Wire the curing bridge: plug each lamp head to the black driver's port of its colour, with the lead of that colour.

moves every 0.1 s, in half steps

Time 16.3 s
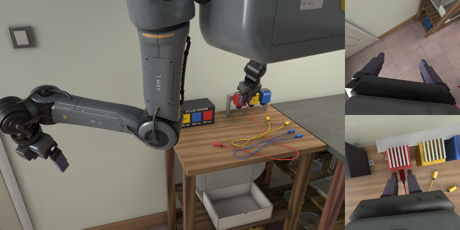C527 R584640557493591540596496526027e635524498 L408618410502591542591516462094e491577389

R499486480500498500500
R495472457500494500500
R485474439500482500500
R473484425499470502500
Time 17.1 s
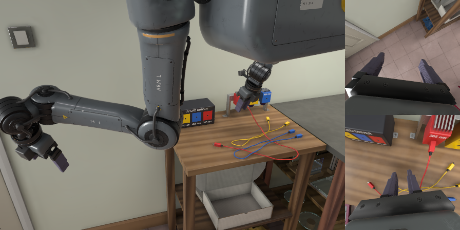C527 R572636528478592533580498560027e644521495 L408618410502591542591516462094e491577389

R453522420499462502500e486510503
R452526422497462501500
R451528426497464501500
R451532426497464501500
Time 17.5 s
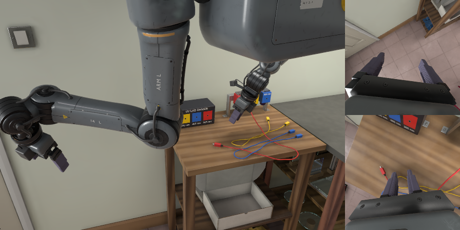C527 R562642511469592524560499580027e640524496 L408618410502591542591516462094e491576389

R451538430498462499500
R452540439500464500500
R462536454498472499500
R473530469497480501500
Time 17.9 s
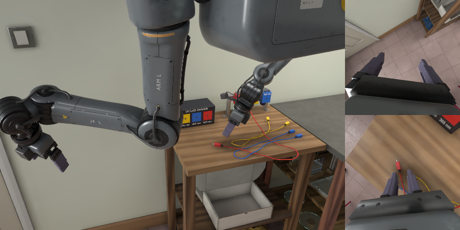C527 R552650499464592515539500592027e632531497 L408618409502591542591516462094e491576389

R482524485500486500500
R488520491500492500500
R493514497500496500500
R496508499
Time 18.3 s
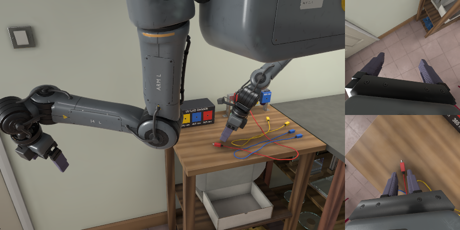C527 R550654497463592513533500594027e628534497 L408618409502591542591516462094e491576389

hold
hold
R499500502
hold
R497502501
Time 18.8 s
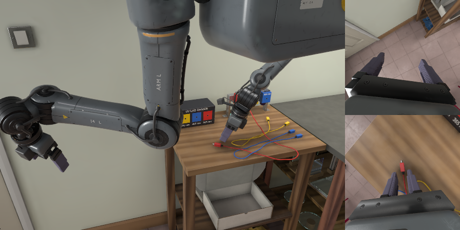C527 R550655498463592513533500594027e627534496 L408618410502591542591516462094e491576389

R490514505500502500500
R482528508498504499500
R480534507497504501500
R483532506500504500473
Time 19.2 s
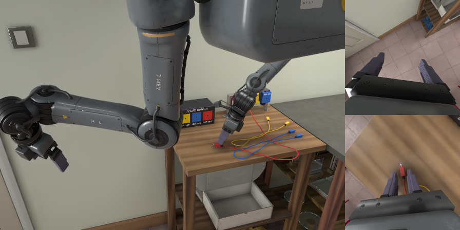C527 R547660499463592513535501594027e623538496 L408618410502591542591516462094e491576389

R490526505
R493516502
R497508501
hold
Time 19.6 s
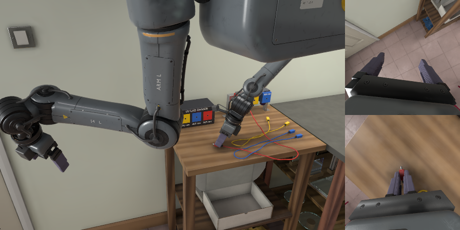C527 R545663500464592514536500593012e619541495 L408618410502591542591516462094e491576389

hold
R504480506500504500500
R507458509500510500500e522472515
R507452520499520502500
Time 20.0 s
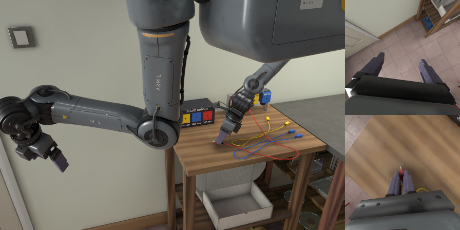C527 R546659500464592515540500592012e622538496 L408618409502591542591516462094e491577389

R506460528497530501500
R502470535497536501500
R497476542497536501500
R498484546497536501500
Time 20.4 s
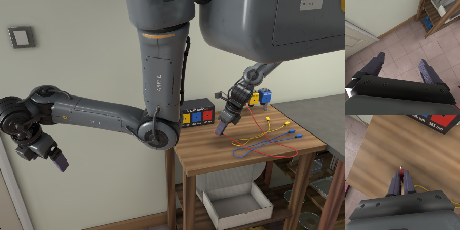C527 R546652508468592522561503579012e625535497 L408618409502591542591516462094e491577388

R499490549499538502500
R497496548499538502500
R495498547497538501500
R492500548497536501500
